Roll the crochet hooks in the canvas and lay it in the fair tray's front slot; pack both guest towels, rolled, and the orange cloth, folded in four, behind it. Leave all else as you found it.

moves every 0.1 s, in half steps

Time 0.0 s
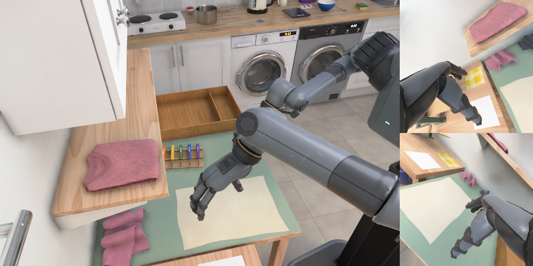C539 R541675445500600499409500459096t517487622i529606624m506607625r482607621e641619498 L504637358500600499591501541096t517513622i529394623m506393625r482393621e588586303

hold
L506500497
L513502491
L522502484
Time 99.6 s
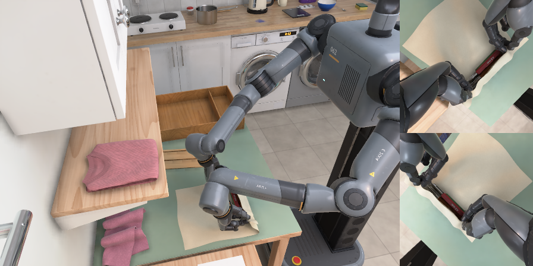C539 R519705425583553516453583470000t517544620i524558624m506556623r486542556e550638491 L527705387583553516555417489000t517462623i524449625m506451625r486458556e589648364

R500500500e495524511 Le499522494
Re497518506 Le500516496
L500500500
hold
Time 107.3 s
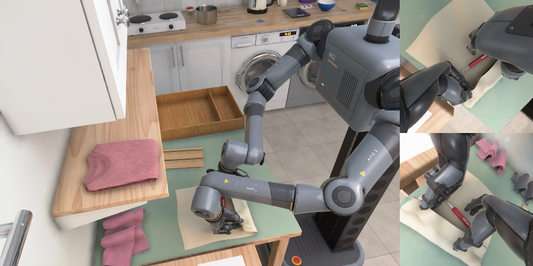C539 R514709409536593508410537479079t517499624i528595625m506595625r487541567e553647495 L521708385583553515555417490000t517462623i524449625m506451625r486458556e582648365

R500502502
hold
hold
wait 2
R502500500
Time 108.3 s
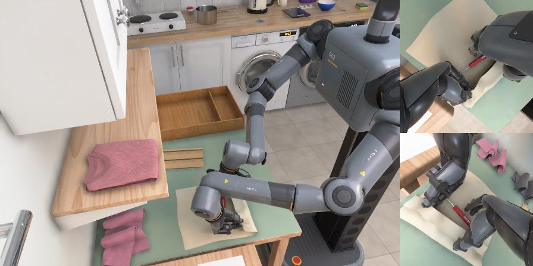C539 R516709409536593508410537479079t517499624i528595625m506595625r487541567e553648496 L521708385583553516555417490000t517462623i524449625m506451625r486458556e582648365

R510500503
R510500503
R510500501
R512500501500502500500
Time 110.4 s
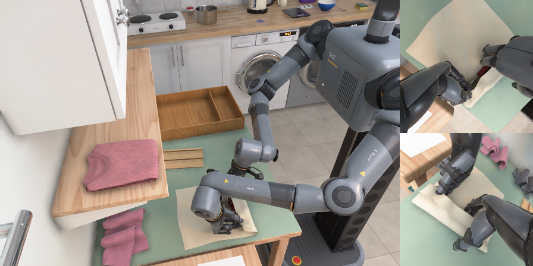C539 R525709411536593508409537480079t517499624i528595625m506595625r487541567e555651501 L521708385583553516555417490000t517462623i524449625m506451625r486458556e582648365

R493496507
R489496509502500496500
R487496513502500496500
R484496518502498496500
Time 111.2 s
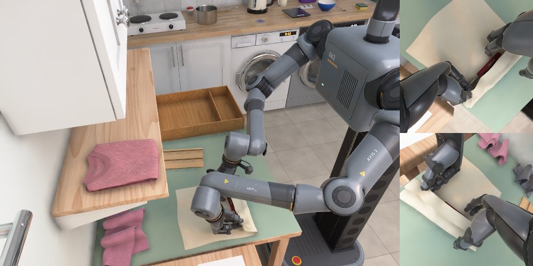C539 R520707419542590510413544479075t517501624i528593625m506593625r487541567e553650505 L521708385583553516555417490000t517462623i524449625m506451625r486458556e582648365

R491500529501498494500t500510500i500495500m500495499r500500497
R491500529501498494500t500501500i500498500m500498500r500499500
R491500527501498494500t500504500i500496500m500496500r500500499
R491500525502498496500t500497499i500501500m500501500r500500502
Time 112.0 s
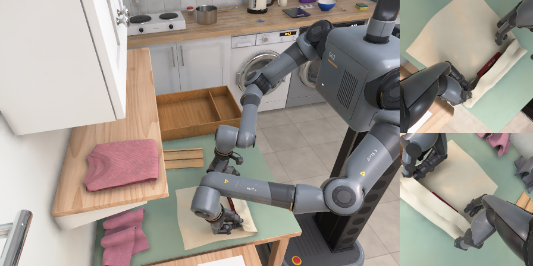C539 R517707428548587513416550478070t517504623i528590625m506590625r487540567e553650511 L521708385583553516555417490000t517462623i524449625m506451625r486458556e582648365

hold
hold
hold
R502500498502500500500t500502500m500499500
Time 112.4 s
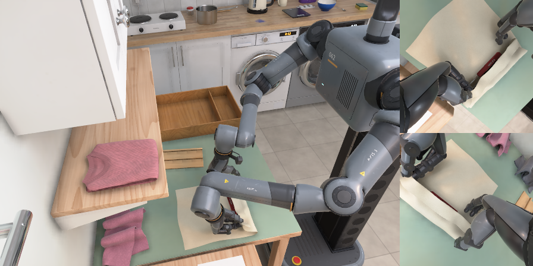C539 R517707429549586513416550478070t517503623i528590625m506590625r487540567e553650511 L521708385583553515555417490000t517462623i524449625m506451625r486458556e582648365

R502502498t500508500i500497500m500497500r500500499
R500504498t500503500i500498500m500498500r500500501
R500504500t500505500i500495500m500495500r500500501
Ri500495500m500495500
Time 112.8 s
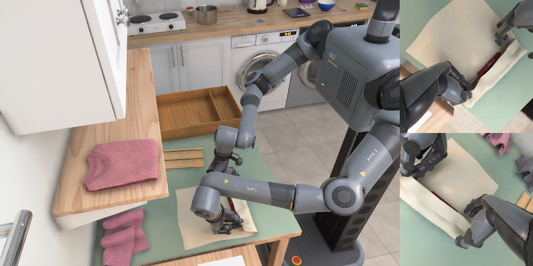C539 R517708428549586513417551478061t517509623i527586625m506586625r487540567e553650511 L521708385583553516555417490000t517462623i524449625m506451625r486458556e582648365

R502502500t500505500m500495500
R502504500i500495500m500495500r500500499
Rt500506500i500497500m500497500
R500502500t500501500
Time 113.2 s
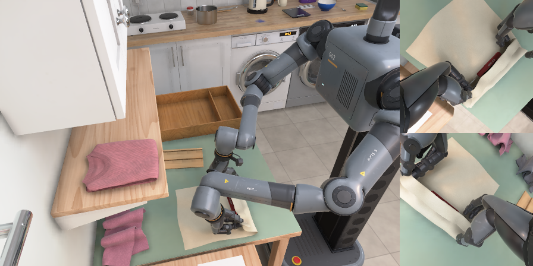C539 R517709428549586513417551478050t517514623i527581625m506581625r487540566e553650511 L521708385583553516555417490000t517462623i524449625m506451625r486458556e582648365

R500502500t500504500i500495500m500495500
R502504502
Rt500504500i500495500m500495500
R502502500t500504500i500496500m500496500
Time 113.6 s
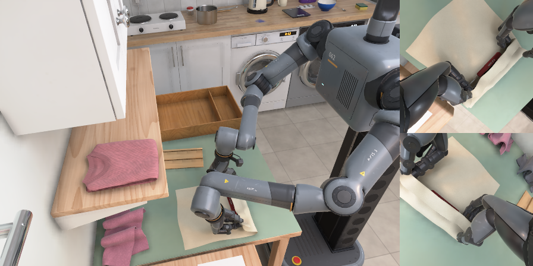C539 R517709428549586513417551478042t517518623i526576625m506576625r487540566e553650511 L521708385583553515555417490000t517462623i524449625m506451625r486458556e582648365

R500502500t500505499m500497499
R500504500t499500500i500498500m500498500
Rt500503500i500495500m500495500
R502502500t500503501
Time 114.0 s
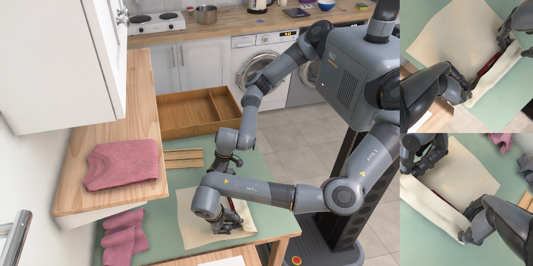C539 R517710428549586513417551478034t517521623i526571625m506571625r487540566e553650510 L521708385583553516555417490000t517462623i524449625m506451625r486458556e582648365

R502502500i499495500m500495500
R502504500t500504500i500496500m500497500
Rt500505500i500495500m500495500
R500502500t500505500
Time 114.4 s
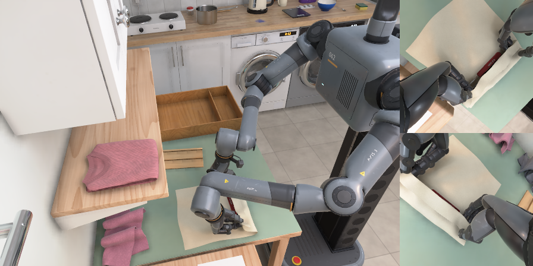C539 R518711428549586513417551478023t517526624i525566625m506566625r487540566e553650510 L521708385583553516555417490000t517462623i524449625m506451625r486458556e582648365

R500502500t500503499m500499499
R500504500t501511497i499494498m500495498r500500498
Rt500504500i500495500m500496500r500500501
R498502498m500497501r500500501
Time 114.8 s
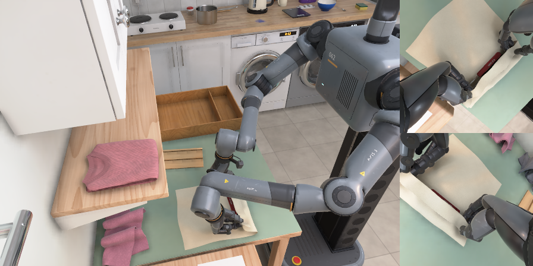C539 R518711428549586513417551478011t518533623i525560624m506561624r487540566e553651510 L521708385583553515555417490000t517462623i524449625m506451625r486458556e582648365

R496502498t499500501i500497500m500497501
R496502498t499503500i500497500m500496500
R496502498t500504500i500495500m500495500
R496502498t500504500m500495500
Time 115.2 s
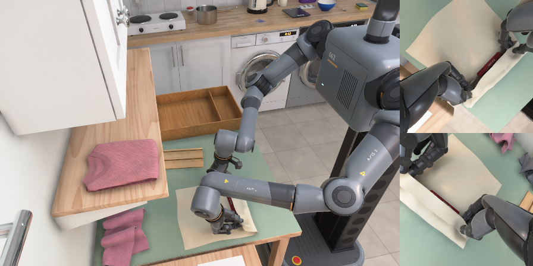C539 R517712428549586513417551478004t517535623i524556625m506557624r487540567e553650509 L521708385583553515555417490000t517462623i524449625m506451625r486458556e582648365

R496502498t500504500i500495500m500495500
Rt500504500i500495500m500495500
Rt500504500i500495500m500495500
R500500500500500502500t500504500i499494499m500495500
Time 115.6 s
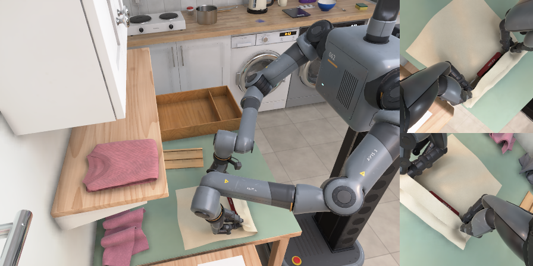C539 R516712428549586513416550478000t517538624i524552625m506551625r487540567e553650509 L521708385583553516555417490000t517462623i524449625m506451625r486458556e582648365

Rt500506500m500496500
Rt501505499i500496499m500498499
Rt502517494i499490496m500492495r500500498
Rt503526489i499485494m500487493r500500497
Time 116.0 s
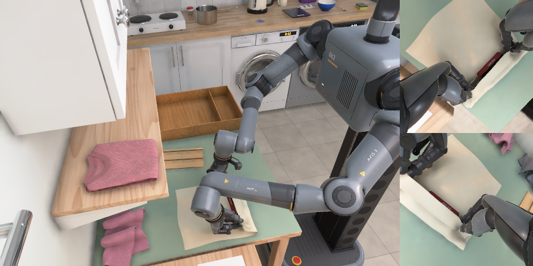C539 R516712428548587513416550478000t516537625i524550625m506549625r487540566e553650509 L521708385583553516555417490000t517462623i524449625m506451625r486458556e582648365

Rt504531487i499483493m500486492r500500497
Rr500500497
Rr500500497
Rr500500497
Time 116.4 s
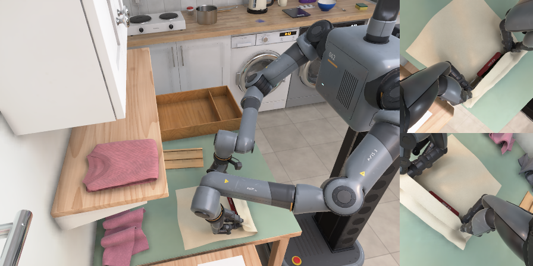C539 R516712428548587513416550478000t516538625i524550625m506549625r487540562e553650509 L521708385583553516555417490000t517462623i524449625m506451625r486458556e582648365

Rr500500497
Rr500500497
R500498500
R498498500500500498500r500501498 L498500500500500502500
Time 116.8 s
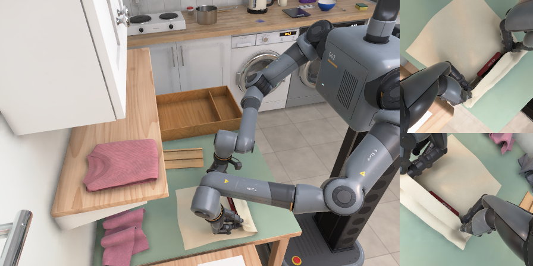C539 R516712428548587513416550478000t516538625i524550625m506549625r487540558e553650509 L521708385583553516555417490000t517462623i524449625m506451625r486458556e582648365

R498498500
R498498500r500501499 L498500498500500502500
R498496500r500501499 L498500498498500504500
R496496498500500498500r500501499 L496500498499500506500
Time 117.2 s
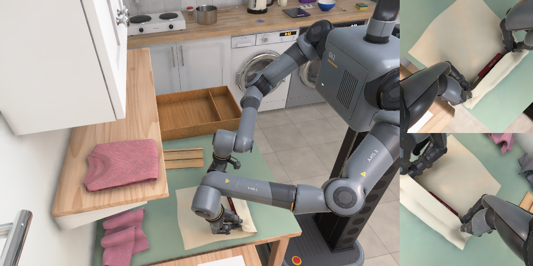C539 R515712428549586513417551478000t516538625i524550625m506549625r487542557e553650509 L520708385582556515558419490000t517462623i524449625m506451625r486458556e583648365

R496496498r500501499
R496496498502500498500 L498500498500500504500
R496498500502500498500 L496500498499500506500
R496498498500500498500 L496500500499500506500
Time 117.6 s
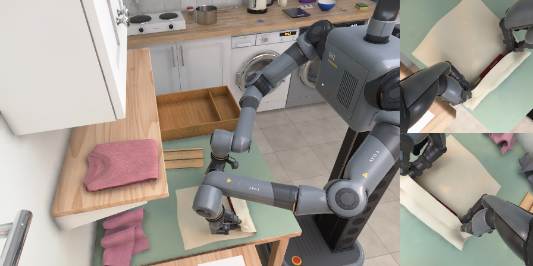C539 R514711427551585514418552478000t516538625i524550625m506549625r486543556e552649508 L519708385579559515561421491000t517462623i524449625m506451625r486458556e584648364

R496496498500500498500 L496500500498500504500
R496496500500500498500 L496500498498500504500
R496498500500500498500 L496500498499500506500
R494498499 L496500500501500506500
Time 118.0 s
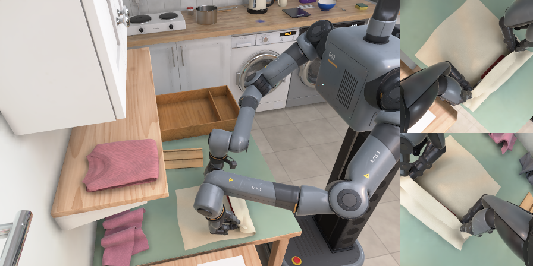C539 R514710427552584514418553478000t516538625i524550625m506549625r486543556e552649507 L518708385577562514563423491000t517462623i524449625m506451625r486458556e585649363

R494498499500500498500 L496500500501500506500
R496498498 L498502498498500504500
R496498498502500498500 L498502498498500504500
R496498498 L496500500499500506500
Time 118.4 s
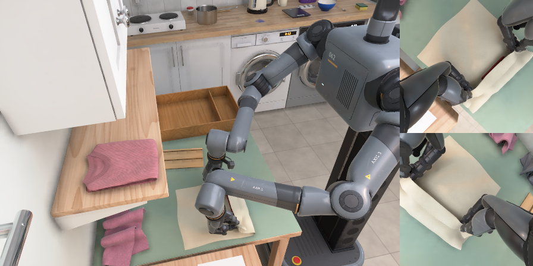C539 R512710427553584514419555479000t516538625i524550625m506549625r486543556e551648505 L517709385574565514567426491000t517462623i524449625m506451625r486458556e586649362

R494500499 L496500500499500506500
R496500500500500498500 L498500498498500504500
R496500500 L498500498500500504500
R494500501 L496502500501500506500
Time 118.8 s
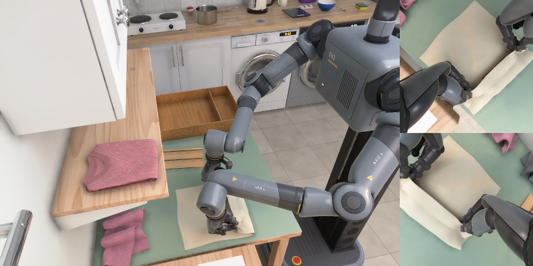C539 R511710427554583514420556479000t516538625i524550625m506549625r486543556e551647504 L516709384572568514569428492000t517462623i524449625m506451625r486458556e587649362

R494500499 L496502500499500506500
R496500498500500498500 L498500500499500506500
R496502498 L498502500498500504500
R494502499 L498502500498500504500
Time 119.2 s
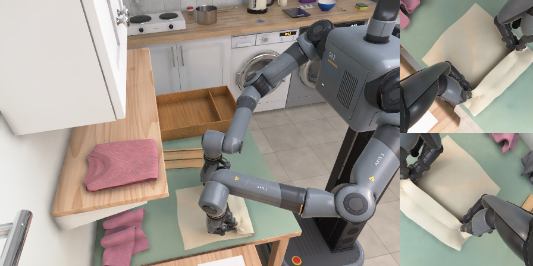C539 R510710426555582514420557479000t516538625i524550625m506549625r486543556e551647503 L516709384569571513572431493000t517462623i524449625m506451625r486458556e588650361

R494500499 L496502500499500506500
R494500499502500498500 L498500498499500506500
R496502498 L498500498500500504500
R496502498 L496502498501500506500
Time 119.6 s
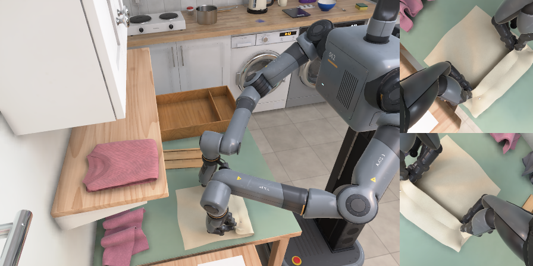C539 R509711426556582515421558479000t516538625i524550625m506549625r486543556e550646501 L515710384566574513575434493000t517462623i524449625m506451625r486458556e590650360

R494502501 L496502500499500506500
R494500499500500498500 L498500500498500504500
R494500499 L498502500498500504500
L498502498499500506500
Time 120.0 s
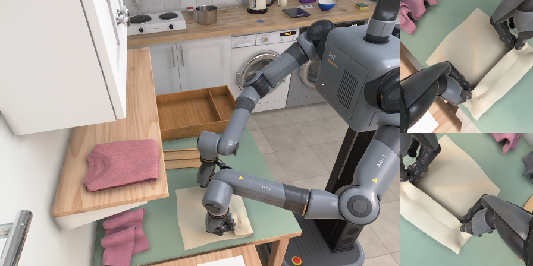C539 R508711426556581515422558479000t516538625i524550625m506549625r486543556e550645500 L514710384563577512578437493000t517462623i524449625m506451625r486458556e591651360

R496500498
R496500498500500498500 L498500500500498502500
L498500500500500502500
L498500500498500502500
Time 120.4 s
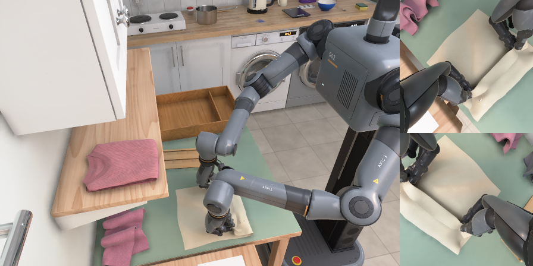C539 R507711426557581515422559479000t516538625i524550625m506549625r486543556e550645499 L514710384561578512579439494000t517462623i524449625m506451625r486458556e592651360

R498500500 L500500500498500502500
L500500500500500502500
R500500500 L500500500
hold
hold
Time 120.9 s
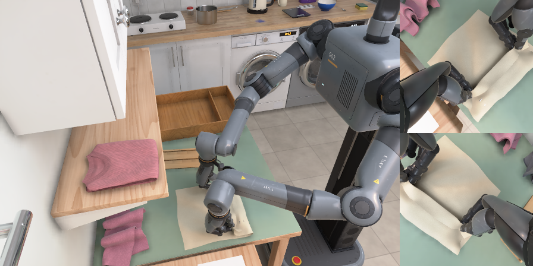C539 R507711426557581515422559479000t516538625i524550625m506549625r486543556e550645499 L513710384561579511579440494000t517462623i524449625m506451625r486458556e592651359

R500498502t504530487 L500498500i499515493
Rt503521491i499491496m500494495r500499502 Lt502482493i499509496m500506495r500500502
R500498500t502505497i501506501m500506499r500499505 L500498500t501497498i500496499m500494499r500501505
Rt501493499i501512500m500514500r500500507 Lt500508500i501489500m500486500r500500507
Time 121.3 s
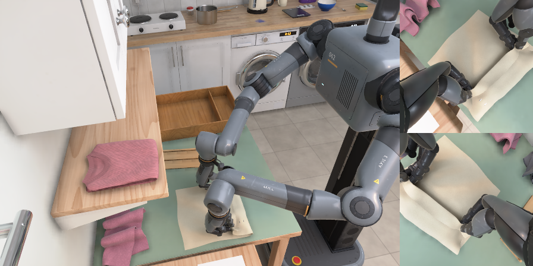C539 R507711426557581515422559479000t516538624i524552625m506552624r487541560e550645499 L513710384561579511579440494000t517460622i524446625m506447624r487458560e592651359

Rt501492500i501515501m500515501r500500507 Lt500511501i501485501m500486501r500503507
Rt501490500i501512498r500499505 Li501490500m500490501r500501506
Rt500496500i501506499m500504500r500498503 Li500497499m500497500
Ri500501500r500499502 Lt500501500i500501499
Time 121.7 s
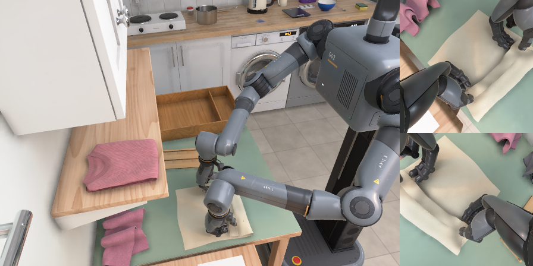C539 R507711426557581515422559479019t517529623i525565625m506565625r487540567e550644499 L513710384561579511579440494019t517471624i525436624m506436624r487459567e592651359

Rm500499500
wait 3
R496496500t500499500i500501500m500501500 L496496500i500499500m500499500
R492492499t500498500i500502500m500502500 L492492499t500502500i500498500m500498500
R486488497m500502500 L486488497
